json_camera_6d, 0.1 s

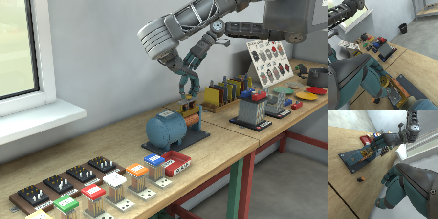R 132 -193 1793, -37 78 50, -54 26 -80, 46, tips 15 16 124, 21 77 125, 4 77 125, -12 78 122. L 103 -62 1591, 0 93 36, -84 19 -51, 37, tips 15 -21 124, 21 -73 126, 4 -73 125, -12 -74 122. Base. Camera 707, 2 -93 -36
{"right": {"position": [0.132, -0.193, 1.793], "rotation": [0.757, 0.568, -0.324, -0.537, 0.256, -0.804], "gripper": 0.046, "thumb": [0.015, 0.016, 0.124], "index": [0.021, 0.077, 0.125], "middle": [0.004, 0.077, 0.125], "ring": [-0.012, 0.078, 0.122]}, "left": {"position": [0.103, -0.062, 1.591], "rotation": [0.547, 0.302, -0.781, -0.837, 0.192, -0.512], "gripper": 0.037, "thumb": [0.015, -0.021, 0.124], "index": [0.021, -0.073, 0.126], "middle": [0.004, -0.073, 0.125], "ring": [-0.012, -0.074, 0.122]}, "base": [0.000, 0.000, 0.000]}

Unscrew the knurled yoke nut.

{"right": {"position": [0.133, -0.194, 1.793], "rotation": [0.757, 0.567, -0.324, -0.536, 0.256, -0.804], "gripper": 0.046, "thumb": [0.015, 0.016, 0.124], "index": [0.021, 0.078, 0.125], "middle": [0.004, 0.077, 0.125], "ring": [-0.012, 0.078, 0.122]}, "left": {"position": [0.102, -0.063, 1.592], "rotation": [0.107, 0.356, -0.928, -0.994, 0.031, -0.102], "gripper": 0.037, "thumb": [0.015, -0.020, 0.124], "index": [0.021, -0.074, 0.126], "middle": [0.004, -0.073, 0.125], "ring": [-0.012, -0.073, 0.122]}, "base": [0.000, 0.000, 0.000]}
